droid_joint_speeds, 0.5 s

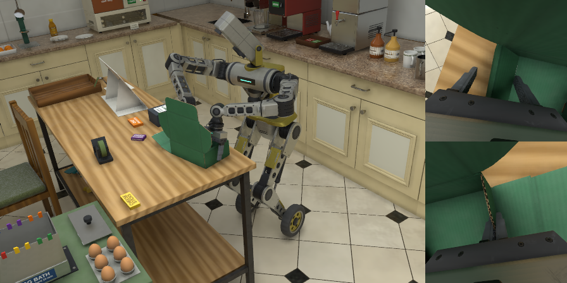R joints 114 20 -127 97 -91 54 -103, 519 -91 823, 35 -1 -94, -2 -100 0, 2. L joints 93 34 -95 92 -101 78 -122, 534 134 845, 29 -1 -96, -3 -100 0, 80. Torso joints 291. Base. Camera 1684 1323 1781, -62 -63 -46, -68 73 -8

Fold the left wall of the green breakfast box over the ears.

[0.00, 0.00, 0.00, -0.01, 0.00, 0.00, -0.01, 1.00, -0.10, 0.05, -0.07, 0.08, -0.24, -0.18, 0.11, 0.27, 0.000, 0.000, 0.000, 0.000]
